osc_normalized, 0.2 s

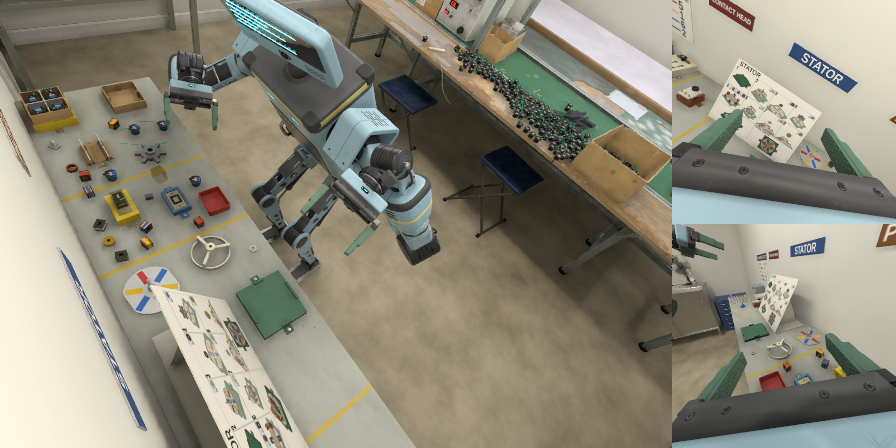R 441 -59 245, 45 87 -20, 89 -42 17, 110. L 426 478 388, 93 17 -32, 25 -94 22, 110. Base. Camera 782 707 968, -52 -32 -79, -74 63 23

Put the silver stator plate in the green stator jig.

[0.000, 0.000, 0.000, 0.000, 0.000, 0.000, -1.00, 0.000, 0.000, 0.000, 0.000, 0.000, 0.000, -1.00, 0.031, 0.177, 0.028]
